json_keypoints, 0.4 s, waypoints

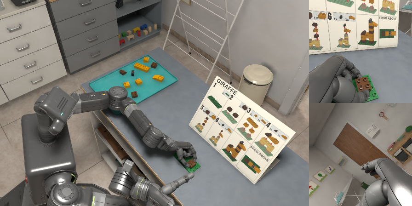R 451 -447 423, 99 -11 6, -11 -99 10, 96, tips 15 -12 123, 21 106 124, 4 106 125, -13 107 122, -28 104 102. L 611 -160 24, 21 -66 -72, -96 -29 -1, 14, tips 16 -27 124, 15 -67 125, 6 -45 62, -10 -43 56, -22 -42 51. Base. Camera 220 -716 1174, 24 62 -75, 94 -35 0
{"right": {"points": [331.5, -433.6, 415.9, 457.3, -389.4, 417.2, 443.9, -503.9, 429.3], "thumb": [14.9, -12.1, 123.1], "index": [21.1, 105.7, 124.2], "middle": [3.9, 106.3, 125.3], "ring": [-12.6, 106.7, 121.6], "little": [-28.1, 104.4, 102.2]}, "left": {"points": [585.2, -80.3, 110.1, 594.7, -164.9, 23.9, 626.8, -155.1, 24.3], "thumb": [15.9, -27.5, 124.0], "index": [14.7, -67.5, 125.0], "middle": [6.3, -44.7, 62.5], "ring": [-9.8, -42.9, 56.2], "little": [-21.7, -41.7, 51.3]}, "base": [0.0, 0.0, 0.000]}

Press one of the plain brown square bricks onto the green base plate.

{"right": {"points": [332.2, -433.9, 415.9, 457.9, -389.7, 417.1, 444.6, -504.3, 429.3], "thumb": [14.9, -12.0, 123.1]}, "left": {"points": [585.7, -81.2, 111.6, 593.9, -165.5, 24.8, 627.6, -155.1, 25.0], "thumb": [15.7, -26.1, 124.0], "index": [14.4, -69.2, 125.1], "middle": [6.3, -44.7, 62.4], "ring": [-10.0, -42.4, 55.8], "little": [-21.0, -40.8, 51.9]}, "base": [-0.1, 0.2, 0.000]}
